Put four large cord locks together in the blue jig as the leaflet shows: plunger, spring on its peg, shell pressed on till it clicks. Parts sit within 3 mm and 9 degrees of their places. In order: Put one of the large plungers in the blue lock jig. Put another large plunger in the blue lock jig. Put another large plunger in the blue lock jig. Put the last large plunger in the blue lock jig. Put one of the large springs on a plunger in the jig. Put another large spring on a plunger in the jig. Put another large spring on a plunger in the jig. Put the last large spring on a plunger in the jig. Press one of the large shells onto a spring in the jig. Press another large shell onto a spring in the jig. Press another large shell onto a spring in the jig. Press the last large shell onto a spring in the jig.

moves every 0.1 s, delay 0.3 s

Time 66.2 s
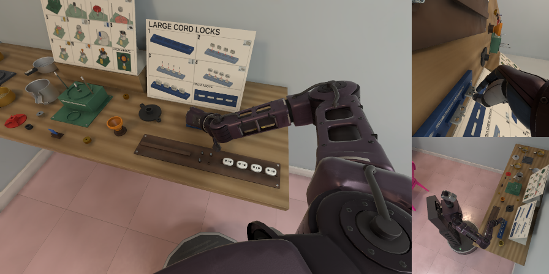C555 R493628365509560579401495515000t513531604i513550605m505537561r492534554l482533548e570568320 E478554

R499499499t500498500m500500501
R499497499r500500501l501500501
R499494499
R500491499500497500500
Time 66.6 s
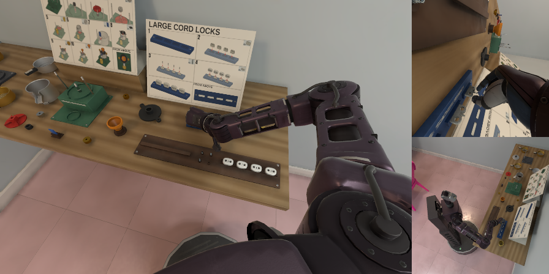C555 R493628365509560579401495515005t512527604i513552605m506537562r492534555l482533549e570568320 E478554

R501489498499494500500
R504489489499491499500
R508492477500489499500
R512495467500489499500
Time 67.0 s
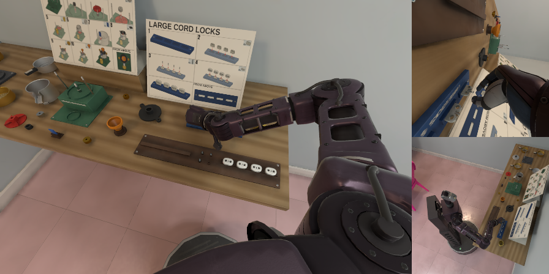C555 R493625365507560579401495512006t512526604i513552605m506537562r492534556l482533550e571567320 E478554

R514499459500488498500
R515503455500488498500e524497482
R516505454500489499500
R515508456500489499500
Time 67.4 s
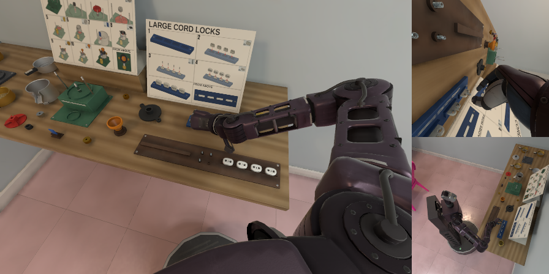C555 R497622354495561579400497496006t512526604i513552605m506537562r492534556l482533550e579564315 E478554

R514511459500489499500
R511513468499490499500
R507513477499492499500
R503508488
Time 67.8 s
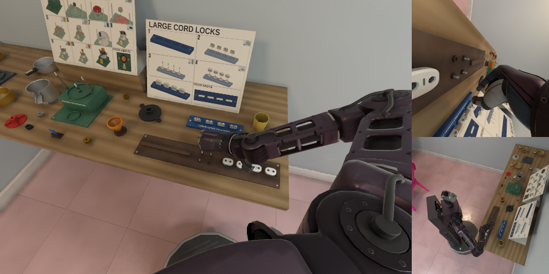C555 R503625335483561578402499479006t512526604i513552605m506537562r492534556l482533550e590564307 E478554

R501503496
hold
R499500500
hold
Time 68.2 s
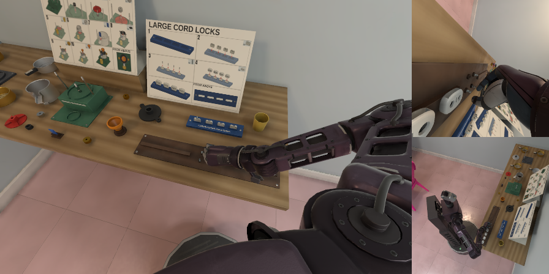C555 R506629327477561575404500470006t512526604i513552605m506537562r492534556l482533550e594565302 E478554

hold
R499500501
hold
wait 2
R499503499
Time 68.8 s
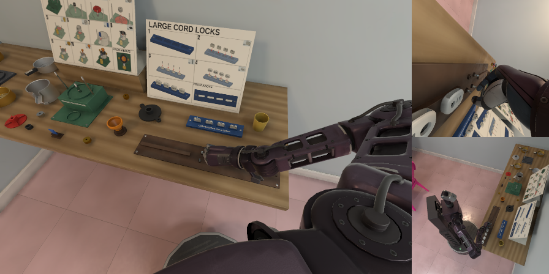C555 R506630327477562575404500471006t512526604i513552605m506537562r492534556l482533550e594565302 E478554

R499507499
R499507500
R499506500
R499504499
R499503499
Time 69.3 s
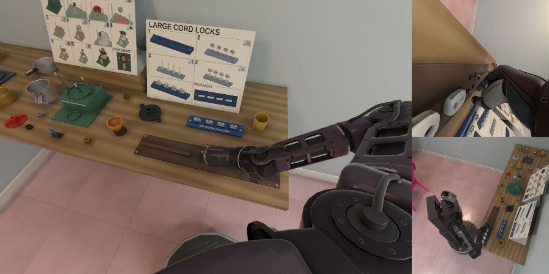C555 R506631327477562575404500470006t512526604i513552605m506537562r492534556l482533550e594566302 E478554

hold
hold
hold
Rt500504500i500496500
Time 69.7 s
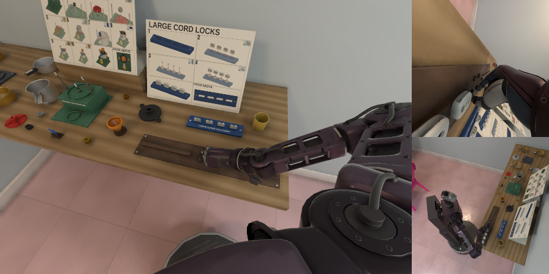C555 R506633327477562575404500471006t512526604i513552605m506537562r492534556l482533550e593568303 E478554

hold
Ri500496500
Rt500503500i500497500
Rt500501500i500499500r500500499
Rt500502500i500499500r500501500
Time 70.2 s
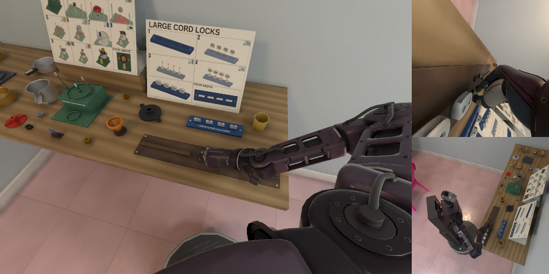C555 R506633327477562575404500471001t512529604i513549605m506537562r492534556l482533550e593568303 E478554

Rt500501500i500498500
Ri500499500
Ri500498500r500500499
Rt500502499i500498499m500500499l500500499
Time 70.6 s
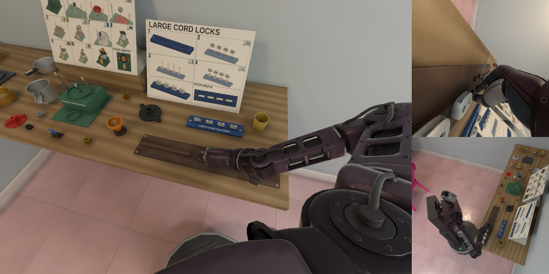C555 R506633327477562575404500471000t513531604i513547605m506537562r492534555l482533550e593568303 E478554

hold
Rt500502500r500500499
hold
hold
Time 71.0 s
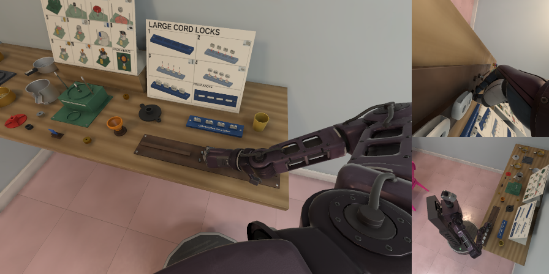C555 R506633327477562575404500471000t512531604i514546605m506537561r492534555l482533549e593568303 E478554

Rm500500499
R499499500
R499498500
R499496500
